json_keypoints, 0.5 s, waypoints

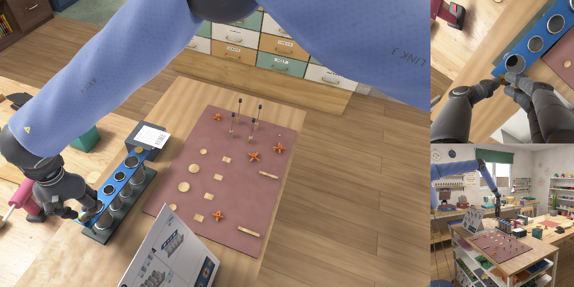R 873 175 162, 1 0 -100, -57 -82 0, 7, tips 0 -15 177, 15 14 179, -15 14 178. Base. Camera 366 212 909, 41 -49 -77, -75 -66 2
{"arm": {"points": [872.3, 175.2, 282.1, 880.9, 186.2, 162.2, 865.6, 163.9, 162.1], "thumb": [0.0, -15.5, 176.5], "index": [15.2, 14.2, 178.6], "middle": [-15.2, 13.9, 177.9]}, "base": [0.0, 0.0, 0.000]}

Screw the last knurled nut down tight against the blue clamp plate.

{"arm": {"points": [869.3, 174.9, 282.1, 865.9, 188.5, 162.1, 875.2, 163.0, 162.1], "thumb": [0.0, -15.2, 176.7], "index": [15.2, 14.0, 178.6], "middle": [-15.2, 13.6, 177.3]}}
